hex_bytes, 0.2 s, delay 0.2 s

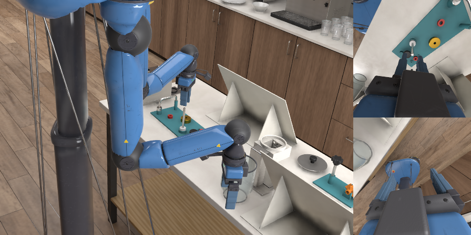R 215 874 1087, 0 100 0, 2 0 -100, 94. L 95 902 1746, -1 100 0, 36 0 93, 28. Base. Camera 1067, 3 49 87, 100 -6 0

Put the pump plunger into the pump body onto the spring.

80080080080080080000080E8128C4800800800B37800800800
